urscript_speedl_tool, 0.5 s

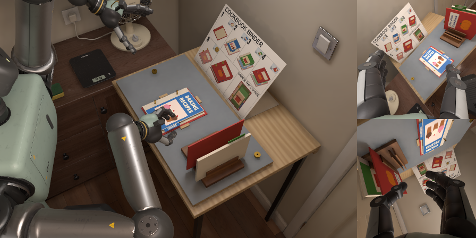R -32 960 678, 54 63 56, -38 -40 83, 40, tips 0 -30 145, 23 28 147, 0 28 146, -23 28 147. L -137 795 965, 75 66 4, -29 38 -88, 126, tips 0 76 145, 23 -74 147, 0 -74 147, -23 -74 147. Base. Camera 1195, 0 81 59, 100 0 0

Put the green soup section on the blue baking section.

speedl(in_tool([-0.105, -0.191, -0.025, 0.17, -0.09, -0.55]), a=5) # right
rq_move(174) # right
set_thumb([0.000, 0.000, 0.000]) # right
set_index([0.000, 0.000, 0.000]) # right
set_middle([0.000, 0.000, 0.000]) # right
set_ring([0.000, 0.000, 0.000]) # right
speedl(in_tool([0.001, 0.001, 0.000, 0.00, 0.00, 0.00]), a=5) # left
rq_move(0) # left
set_thumb([0.000, 0.000, 0.000]) # left
set_index([0.000, 0.000, 0.000]) # left
set_middle([0.000, 0.000, 0.000]) # left
set_ring([0.000, 0.000, 0.000]) # left
set_base([0.000, 0.000, 0.000])
